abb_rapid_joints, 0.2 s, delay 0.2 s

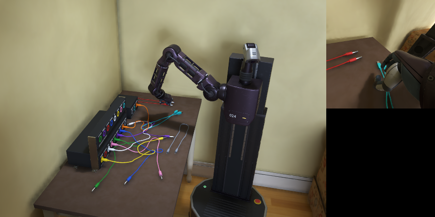R joints 4 130 -94 112 -56 53 16, -70 -503 88, -32 -26 -91, -62 78 0, 14, tips 14 21 91, 14 58 91, 5 37 62, -8 34 55, -18 33 50. Torso joints 577. Base. Camera 1624 171 1054, -81 -33 -48, -38 92 1
MoveAbsJ [4.1,130.5,-93.7,112.1,-55.5,52.6,16.0], vmax, fine, tool0;
g_MoveTo 14.1;
Set_thumb [13.9,20.7,90.6];
Set_index [14.1,57.9,91.4];
Set_middle [5.4,36.9,62.3];
Set_ring [-8.3,33.9,55.5];
Set_little [-18.3,33.1,50.3];
Set_torso [577.1];
Set_base [0.0,0.0,0.0];

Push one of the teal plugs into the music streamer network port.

MoveAbsJ [8.1,129.1,-97.4,109.0,-42.2,57.8,18.3], vmax, fine, tool0;
g_MoveTo 13.8;
Set_thumb [13.2,20.7,90.5];
Set_index [13.8,58.2,91.4];
Set_middle [5.4,36.8,61.6];
Set_little [-18.1,33.1,49.9];
